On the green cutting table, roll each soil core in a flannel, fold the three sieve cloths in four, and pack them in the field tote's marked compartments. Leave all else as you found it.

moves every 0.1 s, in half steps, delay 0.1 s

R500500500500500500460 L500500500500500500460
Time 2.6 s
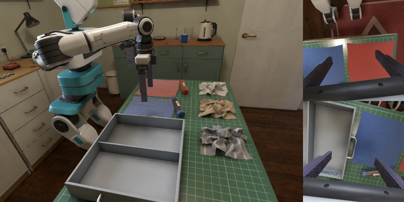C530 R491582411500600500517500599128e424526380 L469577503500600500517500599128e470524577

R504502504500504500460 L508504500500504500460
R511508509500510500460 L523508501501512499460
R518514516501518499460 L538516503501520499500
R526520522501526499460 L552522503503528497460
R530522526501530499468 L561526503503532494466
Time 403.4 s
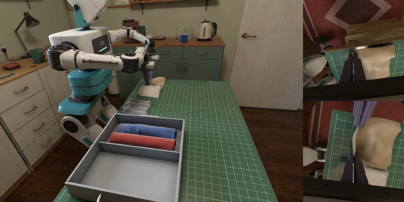C530 R487624528506598520598498479004e471557441 L492624554497598480597498477003e448545625

R503490500 L504490499
R504480499500502500500 L507480499
R507472499 L509472497
R510468496500502500500 L509468497
R511466495 L511466498
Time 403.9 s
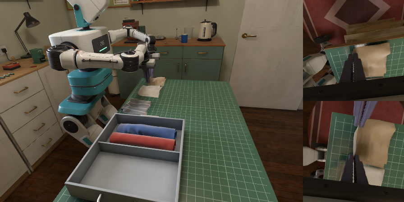C530 R488619528506598520598498478004e471555440 L494619553497598480597498477003e449544625

R516458493 L517460495
R520452492 L521450494
R522448491 L522448491
R523448489 L523448489e519478488
R523448489 L523448489
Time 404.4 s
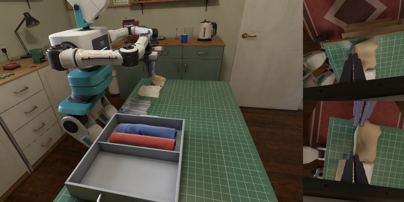C530 R493607526506598520597498477004e471549440 L499607551497598480597498477003e452542623

R522448488 L522448491
R519448482 L519448485
R516448476 L516446476
R512446466 L510446466
R504446458 L503446459
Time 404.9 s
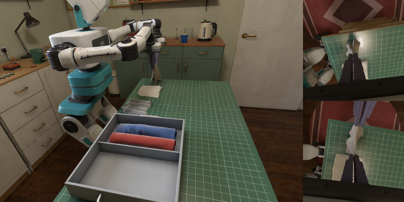C530 R498592521506598521597498477004e471541438 L504592546497598480597498477003e458536618

R500446453 L501448455
R499450449499500501500 L499452449e528466468
R495458442 L493458443500498500500
R491466435 L489466436
R485476426 L484476427
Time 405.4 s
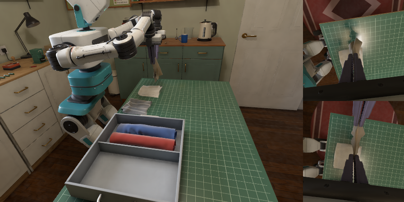C530 R498578507507598520597498477004e470535427 L504578532497598480598498478003e467528610

R481486422499498501500 L481484422
R480490420 L480488420
R480490420 L480488420e529472446
R480488420 L480490420497498500500e524472444
R480488423499498501500 L480490423e523476443
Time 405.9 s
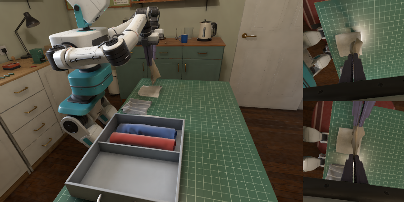C530 R493574485507598520598498478004e465535407 L498574510497598480598498478003e476521595

R485490437 L483490439
R489494456 L489492456500500500500
R495498477 L495498477
hold
L501500501
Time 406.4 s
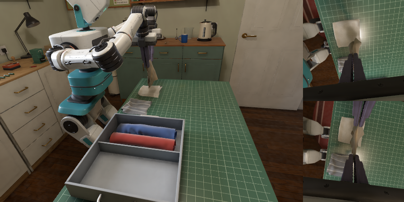C530 R490572472506598520598498479004e459536395 L495572497498598480598498479003e480517584

hold
hold
hold
hold
hold
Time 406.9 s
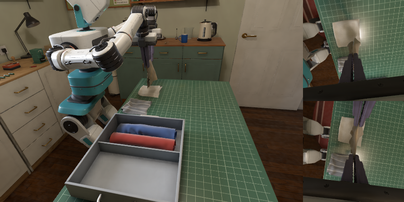C530 R490572472506598520598498479004e459536395 L495572498498598480598498479003e480517584

hold
hold
hold
hold
B496500500
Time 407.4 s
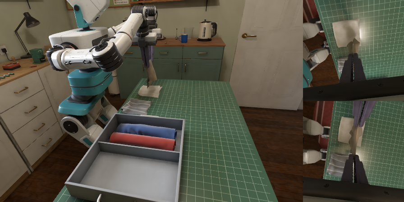C530 R490572472506598520598498479004e459536395 L495572498498598480598498479003e480517584

B485500500
B469500500
B455500501
B448500501
B447500501
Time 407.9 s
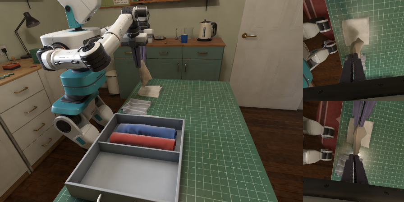C530 R478573475505598520598499479004e448536397 L484572500497598480598498479003e468517586

B452500500
B462500500
B477500500
R504502499501500501500
B501500495
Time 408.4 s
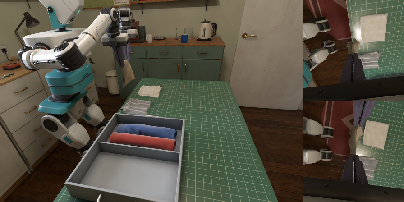C530 R454572479506598520598498479004e425536401 L459572504498598480598497479003e445517590

B502500487
B501500478
B500500470
R500500497 B499500463
L499500499 B499500456
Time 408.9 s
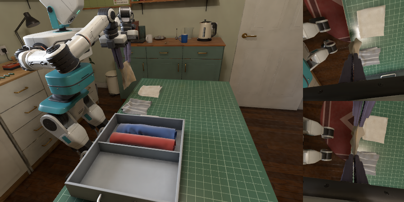C530 R453572471507598520596499472004e418536397 L461572496496598480596498472003e451517584

B499500449
R499500499 B500500442
L501500499 B500500437
B500500433
B500500429
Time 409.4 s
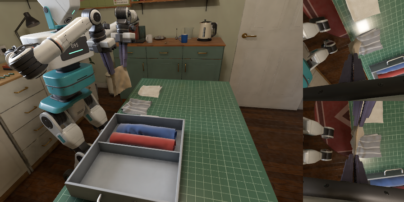C530 R443572451511598518588499452004e395537387 L456572474492598481587498452003e465517563

B500500425
B500500422
B500500420
B500500419
B500500420
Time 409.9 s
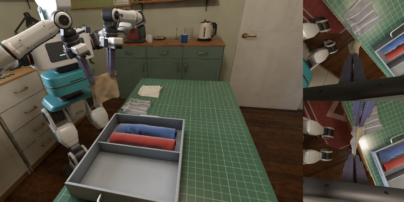C530 R424572428516598514569499428004e359537381 L443572446487598485569498428003e478517529

B500500421
B500500422
B500500424
B500500428
B500500432
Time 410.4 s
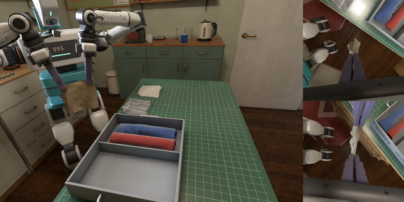C530 R398572411520598508545499411004e322537386 L422572423483598489545498410003e480517491

B500500437
B500500442
B500500448
B500500455
L501500501 B500500462
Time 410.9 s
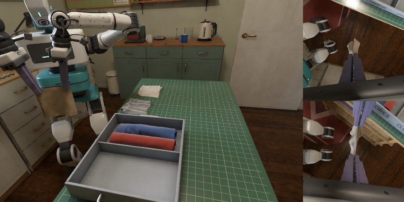C530 R378572405521598504525499403004e295537398 L403572411481598493525498403003e474517463

B500500469
B500500477
B500500485
R503500500 L503500500
B505500499
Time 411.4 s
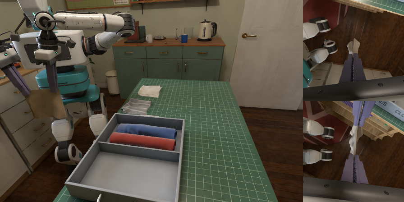C530 R367572403521598502514499401004e284537405 L393572407480598495514498401003e469517450

L501500501 B514500500
B525500500
B536500500
B546500500
B554500500
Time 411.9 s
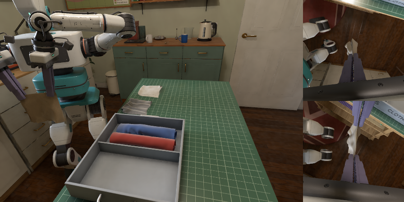C530 R370572391521598501514498401004e286536395 L395572395480598495514498401003e471517441

B559500500
B563500499
B564500499
B563500500
B561500500
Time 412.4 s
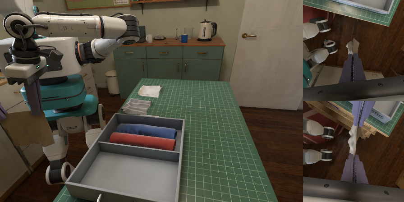C530 R375572360521598502514499401004e292536363 L401572364480598495514498401003e477517408

B556500500
L500500500 B549500500
B541500500
B531500500
B520500500
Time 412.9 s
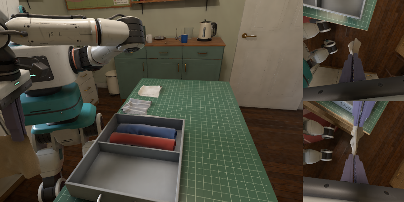C530 R381573329521598502514499401004e297536333 L406572333480598496514498401003e482517379

B509500500
B501500504
B499500512
B500500522
B500500532
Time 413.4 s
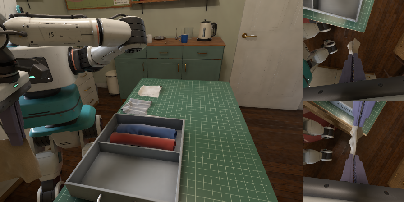C530 R384572327521598502516499401004e300537327 L409572331481598495516498401003e484517375

L503500500 B500500542
B501500550
R501500501 B501500557
L501502499500498500500 B500500563
R501500501 L501500501 B500500569
